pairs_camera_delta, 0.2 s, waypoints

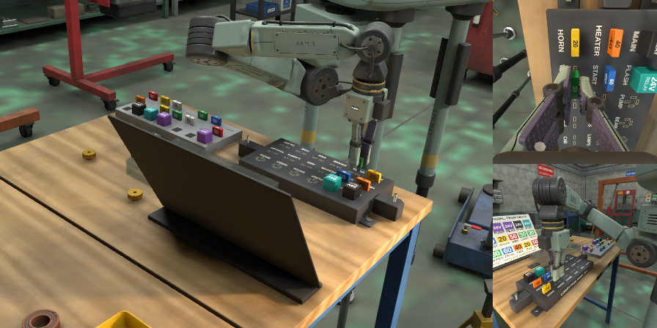R 234 -17 1237, -5 88 47, -63 33 -70, 8. Base. Camera 1487, 5 -88 -47

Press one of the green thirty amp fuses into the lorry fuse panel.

position x=-1 y=+1 z=+1 grip=-8
